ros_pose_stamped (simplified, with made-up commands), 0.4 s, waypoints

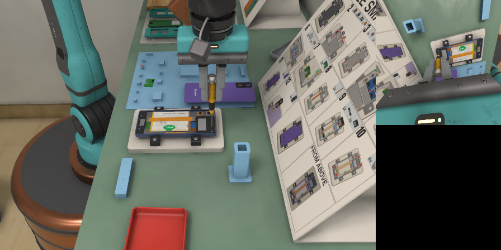R 515 -208 983, 0 0 -100, -94 -34 0, 15. Camera 679 -702 1364, -30 69 -66, 93 37 -3
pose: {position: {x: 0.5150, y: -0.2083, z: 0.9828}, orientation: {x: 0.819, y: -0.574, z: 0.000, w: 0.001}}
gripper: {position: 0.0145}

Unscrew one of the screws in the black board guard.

pose: {position: {x: 0.5120, y: -0.2068, z: 0.9844}, orientation: {x: 0.402, y: -0.916, z: 0.000, w: -0.001}}
gripper: {position: 0.0000}
